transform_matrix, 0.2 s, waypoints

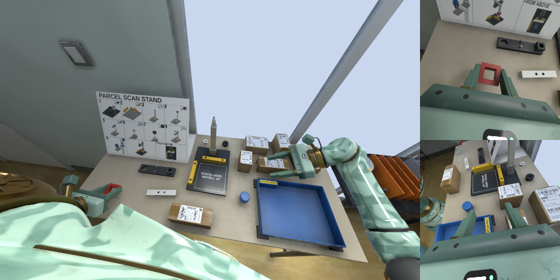R 467 -86 127, -21 79 -57, 97 25 0, 65. L 175 445 74, 69 16 -70, 19 -98 -4, 41. Base. Head 22 49. Camera 129 30 593, 60 25 -76, 38 -92 0
right matrix: -0.139 0.968 -0.207 0.467 0.556 0.250 0.793 -0.086 0.819 -0.005 -0.573 0.127; gripper: 0.065
left matrix: 0.694 0.190 0.695 0.175 0.103 -0.981 0.165 0.445 0.713 -0.042 -0.700 0.074; gripper: 0.041
base: 0.000 0.000 0.000
head: 0.391 0.864

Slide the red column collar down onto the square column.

right matrix: -0.139 0.968 -0.207 0.468 0.556 0.249 0.793 -0.086 0.819 -0.005 -0.573 0.127
left matrix: 0.651 0.332 0.683 0.188 0.148 -0.938 0.314 0.484 0.744 -0.103 -0.660 0.088; gripper: 0.001
head: 0.389 0.862
